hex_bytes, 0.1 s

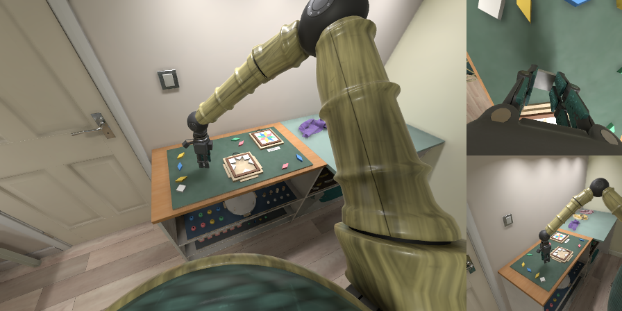R -144 560 557, 0 100 1, 8 -1 100, 33. Base. Camera 642, 0 68 73, 100 0 0

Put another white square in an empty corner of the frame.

6887D07FF7F67F9715BF2800800800
